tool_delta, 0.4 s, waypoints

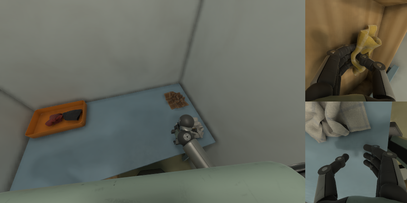R 165 742 264, -3 100 3, 15 3 -99, 36, tips 0 -28 145, 23 26 146, 0 26 146, -23 26 146. L -503 871 -155, -62 77 -18, -74 -64 -20, 0, tips 0 6 143, 23 -4 145, 0 -12 147, -23 -4 145. Base. Head -6 53. Camera 1589, 0 80 61, 100 0 0

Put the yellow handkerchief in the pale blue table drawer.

R500500500501500500501t500500500i500500500m500500500r500500500 L500498506505500500504t500508502i500491502m500499499r500492502 B499500500 E502501
